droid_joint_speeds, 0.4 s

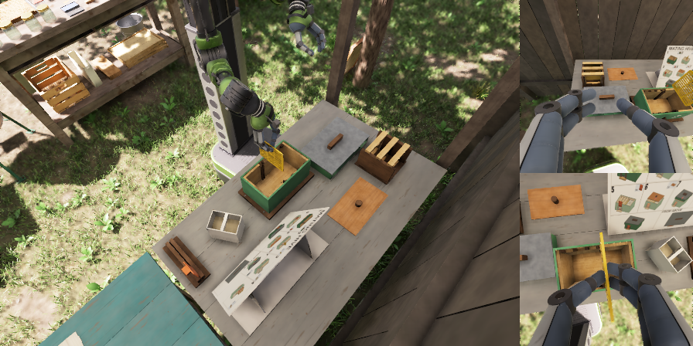R joints 32 6 107 41 -106 73, 509 -400 285, 33 -13 -93, -15 -98 9, 0, tips 0 -8 145, 12 7 146, -12 7 146. L joints -30 -20 138 32 -61 83, 434 -11 407, 79 -22 -57, -26 -96 0, 29, tips 0 23 146, 12 -22 147, -12 -22 147. Torso joints 831. Base. Camera 906 -881 1090, -37 39 -84, 79 61 -6

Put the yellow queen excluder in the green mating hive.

[0.02, -0.02, -0.20, -0.02, 0.14, -0.20, 1.00, 0.000, 0.000, 0.000, 0.000, 0.000, 0.000, 0.000, 0.000, 0.000, 0.00, 0.00, 0.00, 0.00, 0.00, 0.00, 0.77, 0.000, 0.000, 0.000, 0.000, 0.000, 0.000, 0.000, 0.000, 0.000, 0.000, 0.000, 0.000, 0.000]
